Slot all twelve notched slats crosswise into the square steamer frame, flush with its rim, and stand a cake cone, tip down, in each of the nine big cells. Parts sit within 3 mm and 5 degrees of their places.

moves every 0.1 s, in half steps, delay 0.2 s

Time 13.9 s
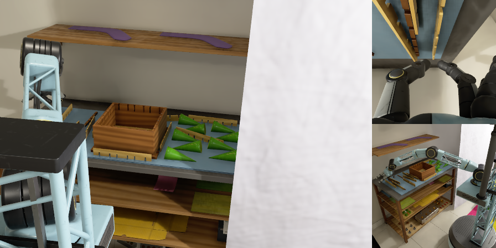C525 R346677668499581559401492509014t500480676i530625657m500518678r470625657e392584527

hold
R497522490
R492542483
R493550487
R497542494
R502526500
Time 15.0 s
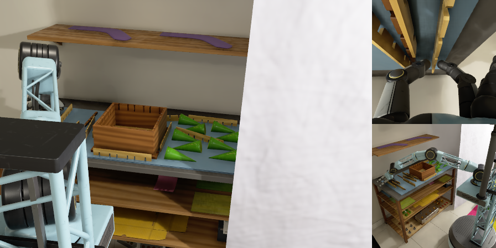C525 R345688666499581559401492509014t500480676i530625657m500518678r470625657e390587528

hold
Rt500504500m500495500
Rt500504500m500495500
Rt500504500m500495500
Rt500504500m500495500
Rt500501499m500497498
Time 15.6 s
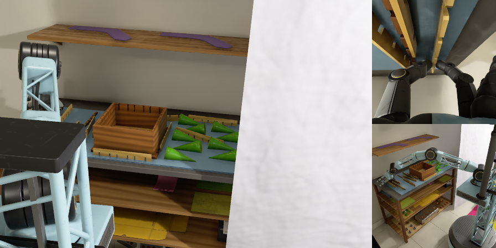C525 R345688666499581559401492509005t500484675i530625657m500512678r470625657e390587528

Rt500506497i500495504m500489495r500495504
Rt500511495i500493506m500482491r500493506
Rt500512495i500493506m500481491r500493506
Rt500512495i500492506r500492506
R500494500i500492506r500492506
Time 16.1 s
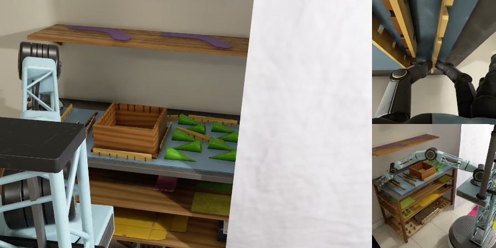C525 R345688666499581559401492509000t500486675i530621660m500510677r470621660e390587528

R500472500i500492506r500492506
R504446498i500492505m500481491r500492505
R525430490496508502500i500492505r500492505
R552428481492518505500i500492505r500492505
R584434474488530505500i500492505r500492505
